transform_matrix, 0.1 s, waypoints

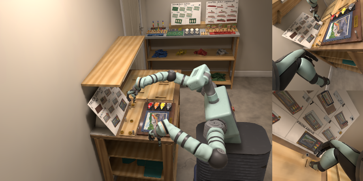R 723 -112 83, -1 0 -100, 94 -35 -1, 23, tips 13 21 104, 20 57 105, 6 57 105. L 481 338 109, 0 0 -100, -82 57 0, 41, tips 13 -2 104, 12 -76 105, 5 -37 62. Base. Camera 294 1300 1085, 22 -82 -53, -97 -20 -10
right matrix: 0.349 0.937 -0.015 0.723 0.937 -0.349 -0.003 -0.112 -0.008 -0.013 -1.000 0.083; gripper: 0.023; thumb: 0.013 0.021 0.104; index: 0.020 0.057 0.105; middle: 0.006 0.057 0.105
left matrix: -0.569 -0.823 0.002 0.481 -0.823 0.569 -0.001 0.338 -0.001 -0.002 -1.000 0.109; gripper: 0.041; thumb: 0.013 -0.002 0.104; index: 0.012 -0.076 0.105; middle: 0.005 -0.037 0.062
base: 0.000 0.000 0.000

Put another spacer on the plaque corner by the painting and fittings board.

right matrix: 0.349 0.937 -0.001 0.738 0.937 -0.349 0.002 -0.102 0.002 -0.002 -1.000 0.063; thumb: 0.013 0.022 0.104
left matrix: -0.576 -0.817 0.003 0.481 -0.817 0.576 0.002 0.337 -0.003 -0.001 -1.000 0.110; gripper: 0.042; index: 0.012 -0.075 0.105; middle: 0.006 -0.037 0.061
base: 0.000 0.001 0.000
